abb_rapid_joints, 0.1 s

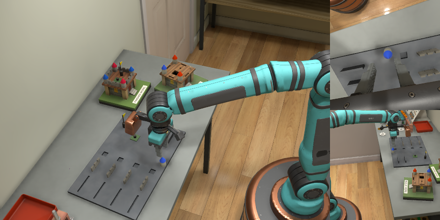R joints -10 1 103 0 76 29, 656 108 97, 0 -1 -100, 32 95 -1, 39. Camera 491 995 1214, 11 -69 -71, -99 -12 -4
MoveAbsJ [-10.4,1.4,102.8,-0.4,75.7,28.9], vmax, fine, tool0;
g_MoveTo 39.4;

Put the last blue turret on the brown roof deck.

MoveAbsJ [-11.2,1.9,104.0,0.0,73.8,29.7], vmax, fine, tool0;
